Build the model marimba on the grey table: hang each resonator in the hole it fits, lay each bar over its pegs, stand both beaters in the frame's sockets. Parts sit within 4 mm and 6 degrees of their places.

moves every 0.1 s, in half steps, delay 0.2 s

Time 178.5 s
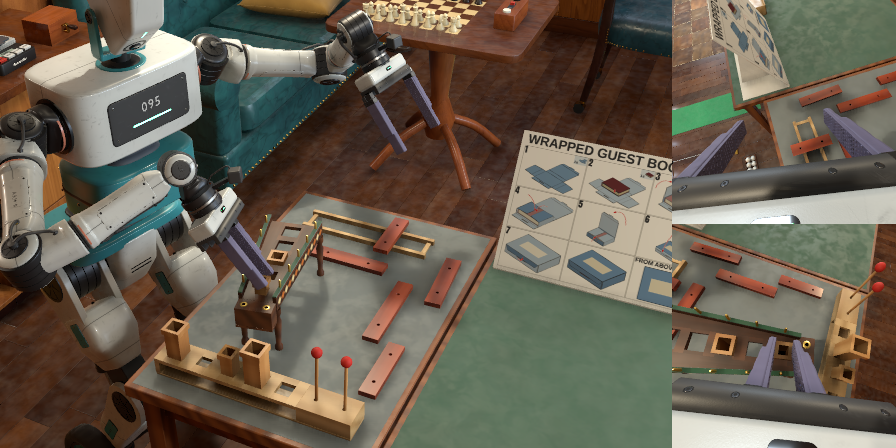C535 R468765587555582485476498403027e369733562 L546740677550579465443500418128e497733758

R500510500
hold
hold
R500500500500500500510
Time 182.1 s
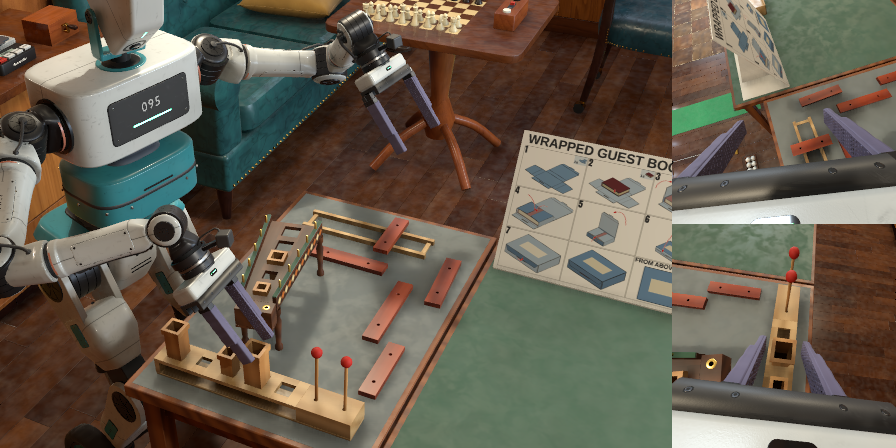C535 R468771547554580475457501410058e358735560 L546740677550579465443500418128e497733758

hold
hold
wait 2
R500482500
R500464500
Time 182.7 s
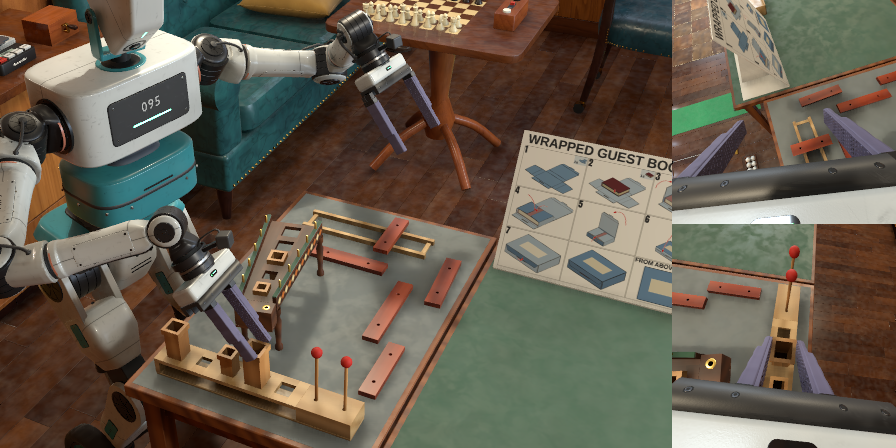C535 R468772547554580475457500410039e358735560 L546740677550579465443500418128e497733758

R500444503
R502430504
R502410510
R503398521
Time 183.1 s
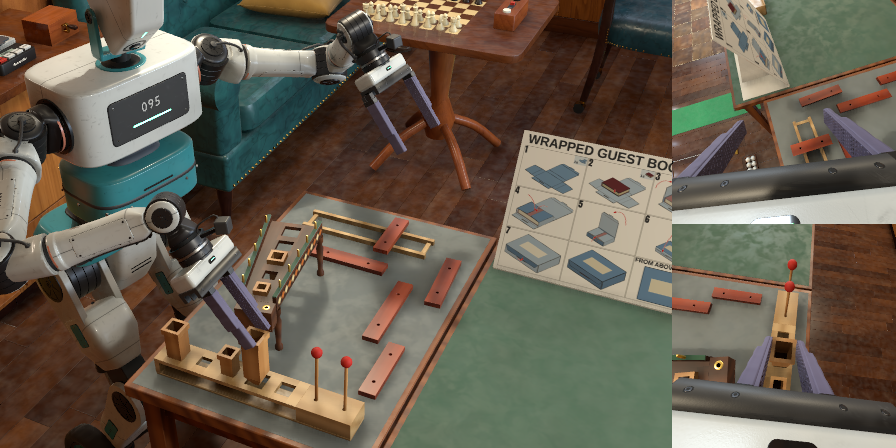C535 R468763547554580474457500410039e359733560 L546740677550579465443500418128e497733758

R505400539500498500500e535448499
R509410559500494500500e540450503
R510428579500494500500e542460507
R513446594500494500500
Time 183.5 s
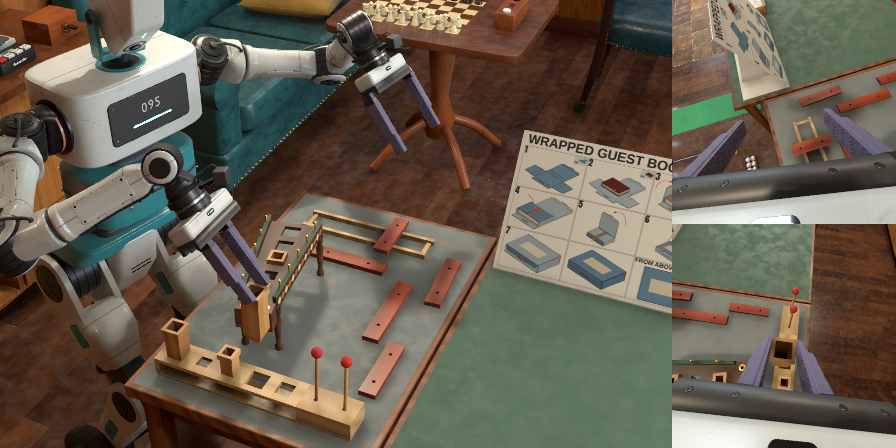C535 R469742554554580475458500409039e365723559 L546740677550579465443500418128e497733758

R515468604500492500500
R516482608501492501500
R517488611501492501500
R517488611500492500500
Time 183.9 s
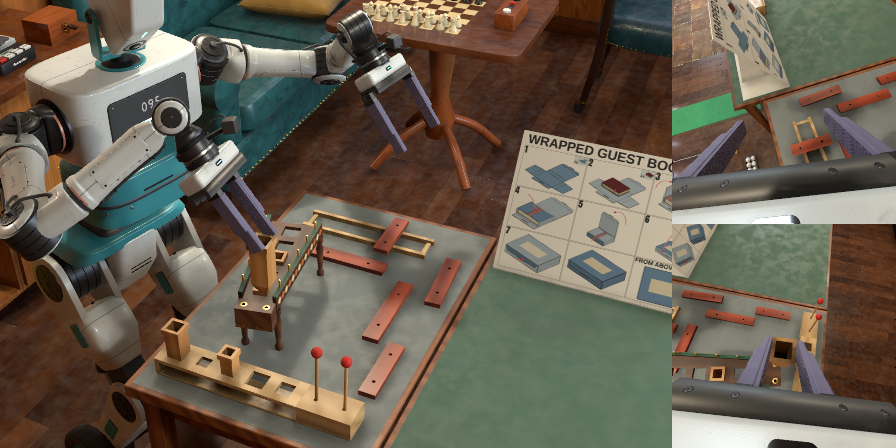C535 R472731575556580478463500407039e375716561 L546740677550579465443500418128e497733758

R515490610500492500500
R515490610500492500500
R515490612501492499500e550456537
R515492612501492499500e549452541
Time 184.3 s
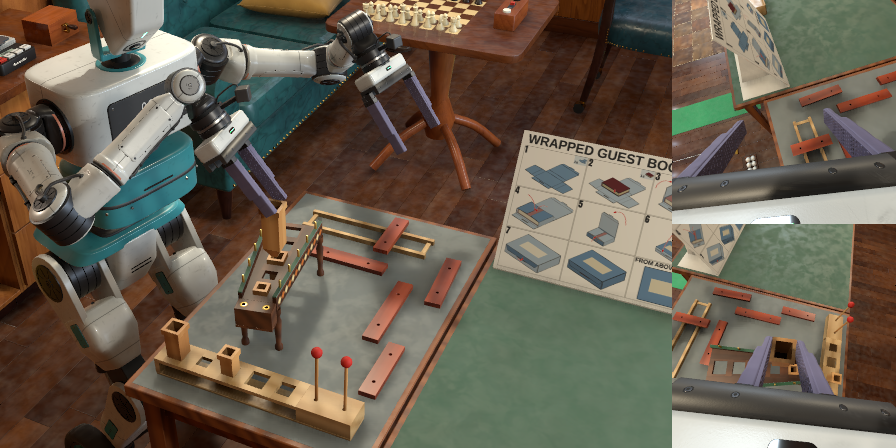C535 R475729599556580481468500405039e387713567 L546740677550579465443500418128e497733758

R515500610501492501500e555472546
R515516604501492501500e555494546
R512540589501494499500
R508558566501496499500
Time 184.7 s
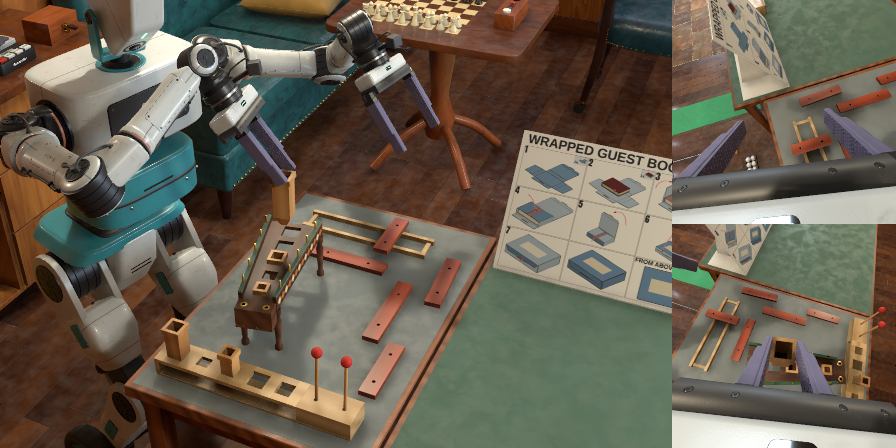C535 R479728623557580484473500404039e399705576 L546740677550579465443500418128e497734758

R504556538500496500500
R502544515
R500524503
R500508500
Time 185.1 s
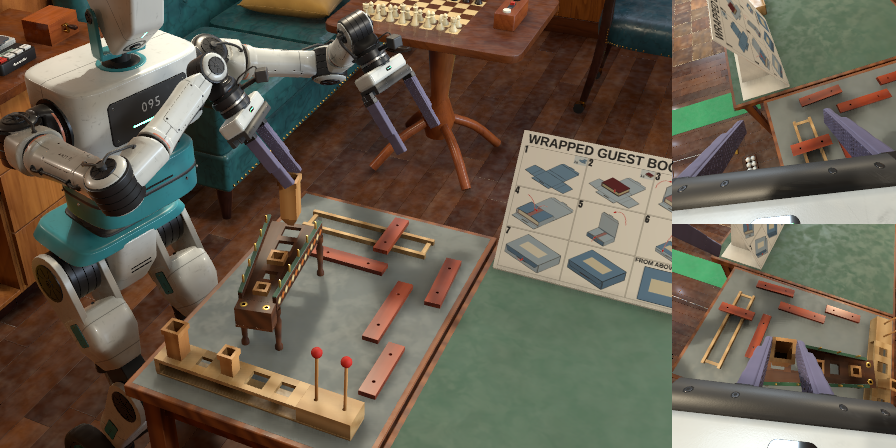C535 R480739635558580486476500403039e407709582 L546740677550579465443500418128e497733758

hold
hold
R497512500
R497526500501500499500
R497538500
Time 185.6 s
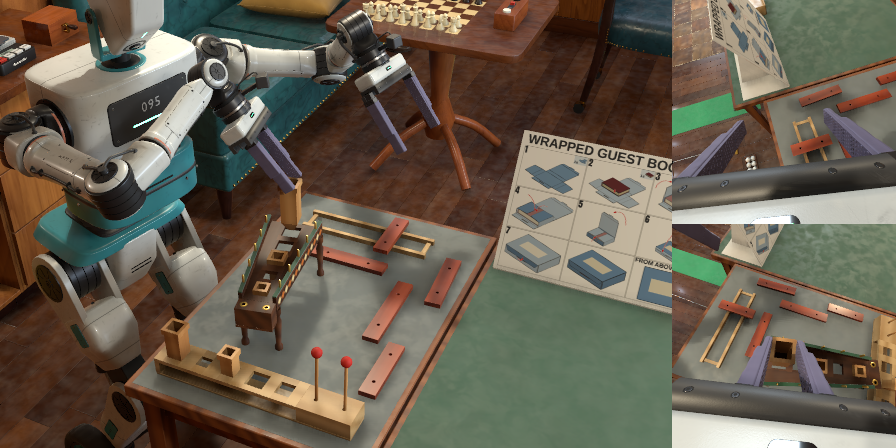C535 R480741635558580486476500403039e407710582 L546740677550579465443500418128e497733758

R499542499
R500546500
R500550500
R500556500
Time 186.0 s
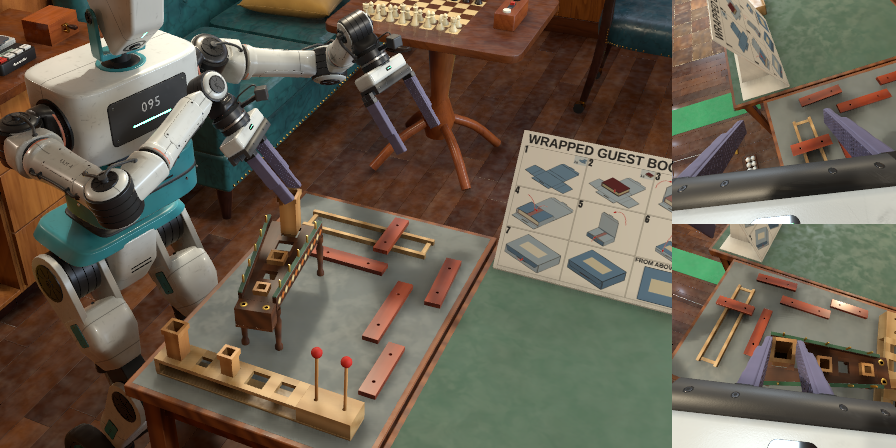C535 R480749635559580486476501403039e406715581 L546740677550579465443500418128e497733758

R500558500
R500552500
R499542501
R499532501
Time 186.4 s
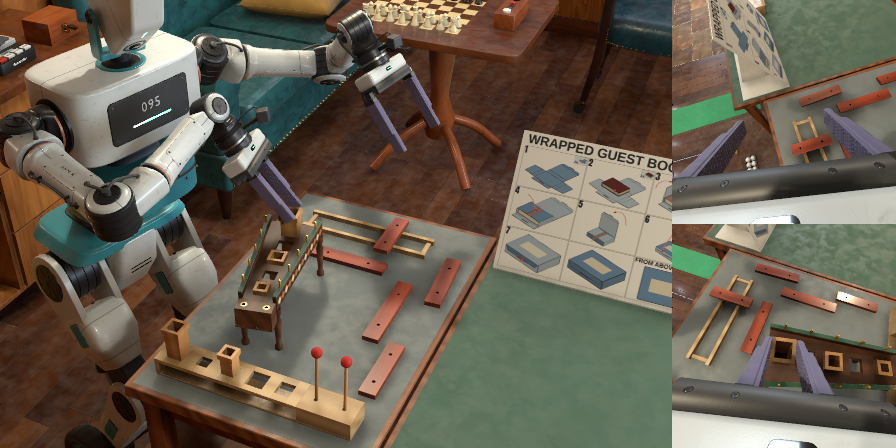C535 R480761635558580486476501403039e405721580 L546740677550579465443500418128e497733758

R500522500
hold
R500502500
R500500500
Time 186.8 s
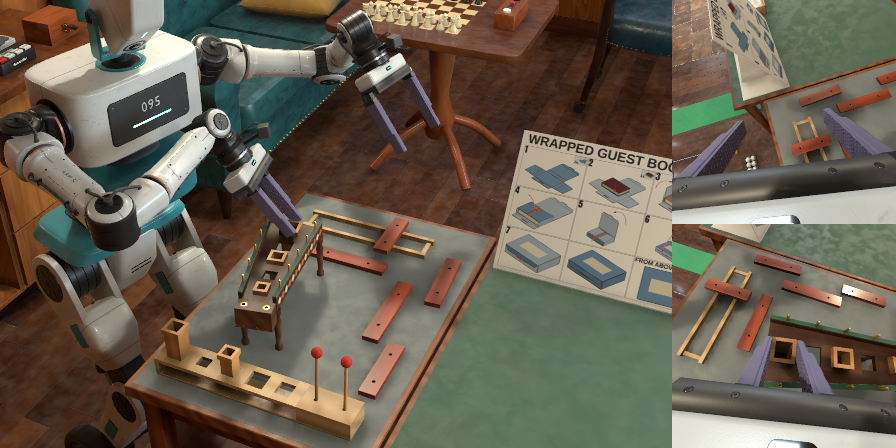C535 R480768636558580486476501403039e404726580 L546740677550579465443500418128e497733758

hold
R500500500500500500510
R500500500500500500506
hold
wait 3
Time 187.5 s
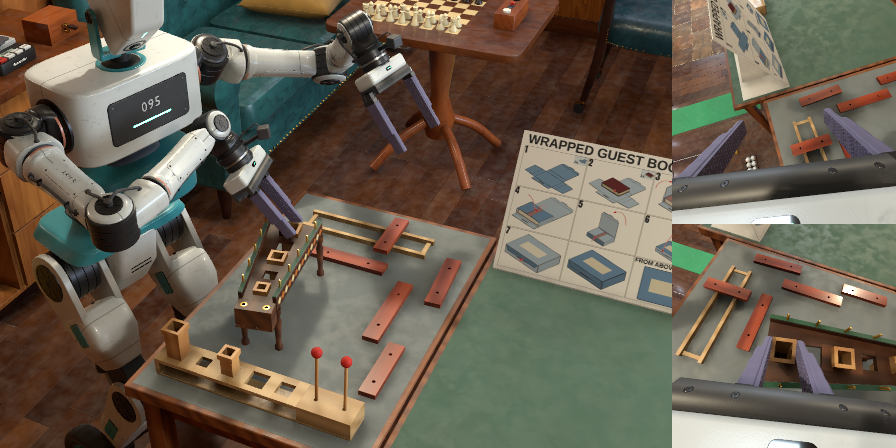C535 R480769635559580486476501403040e404726580 L546740677550579465443500418128e497733758

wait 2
R500484500
R498466496
R494450476500502500500
R487448451500504500504
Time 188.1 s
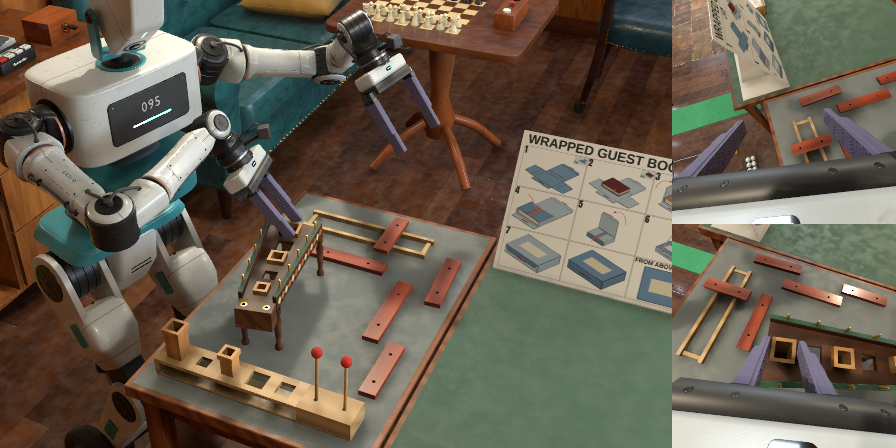C535 R480767635558580486476501403045e404725580 L546740677550579465443500418128e497733758

R477466423499506501500
R472488405500506503500
R470502396501508501500
R468508394500508500500
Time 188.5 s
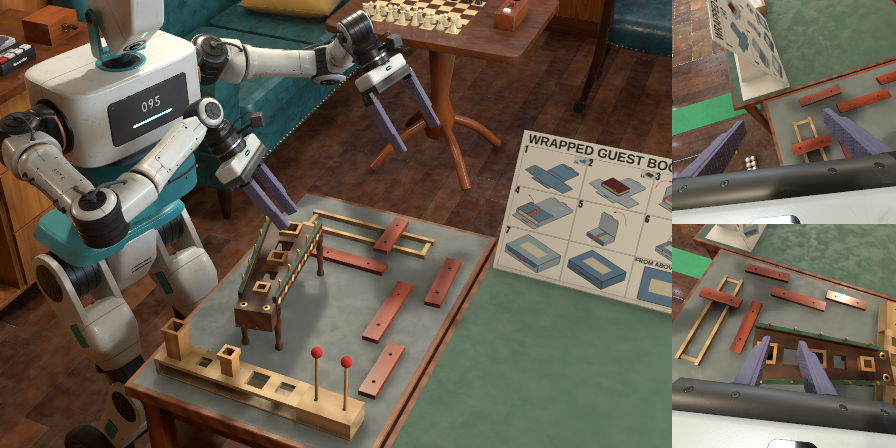C535 R477758626558580484474500404045e398721574 L546740677550579465443500418128e497733758

R470508396499508501500
R470508396499508501500
R470510396500508500500
R470510396500508500500
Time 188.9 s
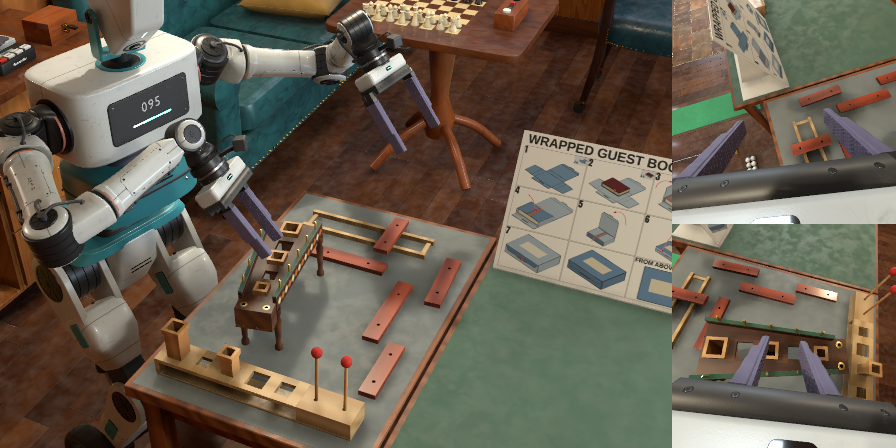C535 R469759600556581481468500405049e376723562 L546740677550579465442500418128e497733758

R470510396500508503500e427496483
R471510397500508503500e427492486
R471512400500508500500e434500493
R470520407499506501500
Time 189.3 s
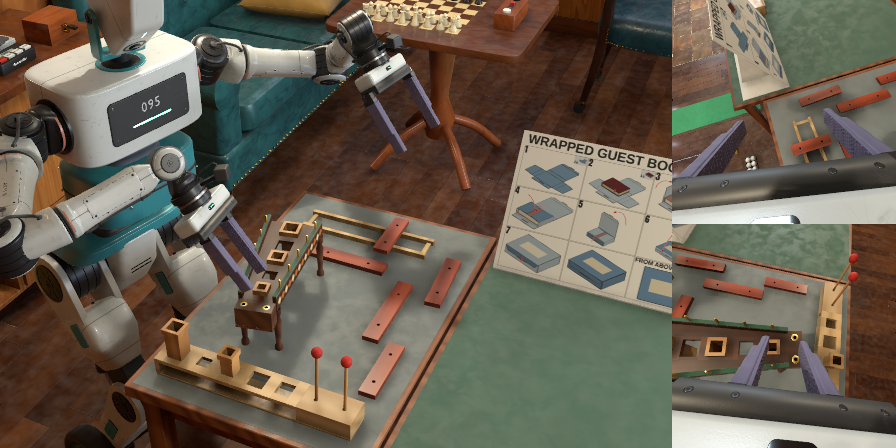C535 R463761580555581479463500407049e362723559 L546740677550579465443500418128e497734758

R475528417499506501500
R480534429500506500500
R486536453
R491534476
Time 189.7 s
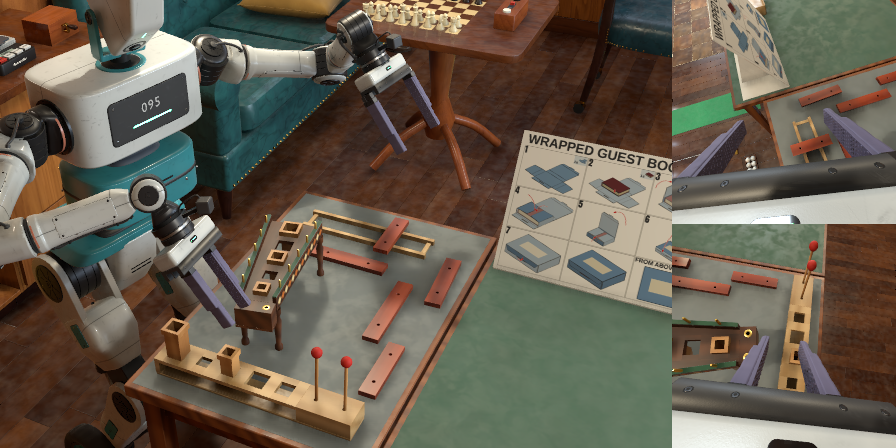C535 R457765560553582476459500409049e350724558 L546740677550579465443500418128e497733758

R497520492
hold
hold
hold
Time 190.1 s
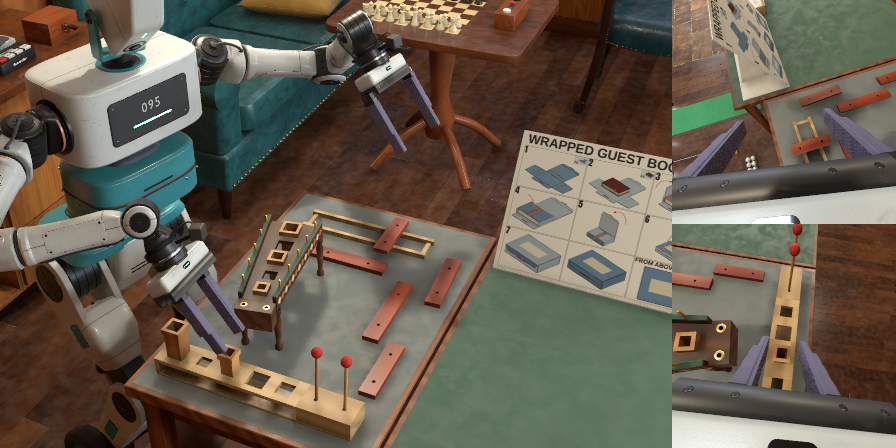C535 R455772553553581476457500410049e346727558 L546740677550579465443500418128e497733758

hold
R501500501
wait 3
R500508500
R500518500
